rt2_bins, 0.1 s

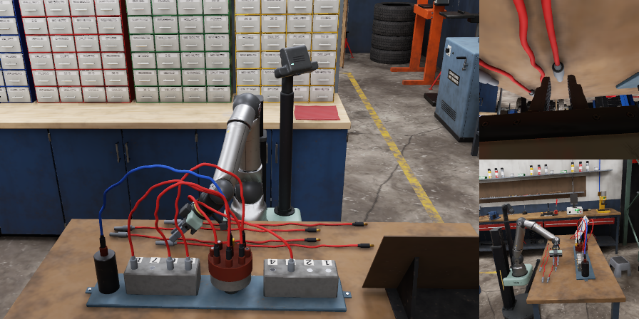R 442 -231 40, -2 -70 -71, 100 -2 0, 24. Base. Camera 1818 38 917, -91 -4 -41, -3 100 -2

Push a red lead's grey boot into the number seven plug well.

0 128 126 123 128 128 128 198 128 128 128
